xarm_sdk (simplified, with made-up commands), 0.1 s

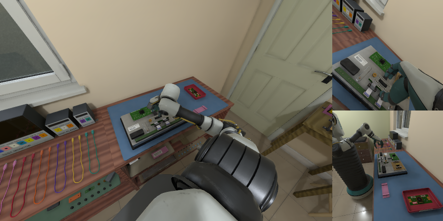R 414 -355 217, 0 -1 -100, 100 -9 0, 42, tips 15 18 124, 24 75 125, 6 75 125, -10 40 66, -22 40 59. Base. Head -46 46. Camera 50 -64 713, 48 -50 -72, -72 -70 0
arm.set_servo_cartesian([413.9, -354.8, 216.9, 180.0, 0.5, 84.6])
arm.set_gripper_position(371)
arm.move_thumb(15.1, 18.0, 124.0)
arm.move_index(23.7, 74.8, 125.1)
arm.move_middle(6.0, 75.0, 124.9)
arm.move_ring(-9.8, 40.3, 65.7)
arm.move_little(-21.7, 39.6, 59.3)
base.move(0.0, 0.0, 0.0)
head.move(-45.7, 45.8)

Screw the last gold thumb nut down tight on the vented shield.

arm.set_servo_cartesian([413.4, -354.1, 218.1, 179.9, -0.1, 84.7])
arm.set_gripper_position(375)
arm.move_thumb(14.8, 17.9, 124.0)
arm.move_index(24.1, 74.6, 125.1)
arm.move_middle(6.0, 75.2, 125.0)
arm.move_ring(-9.8, 40.3, 65.8)
arm.move_little(-21.5, 39.6, 59.3)
base.move(0.1, -0.1, 0.0)
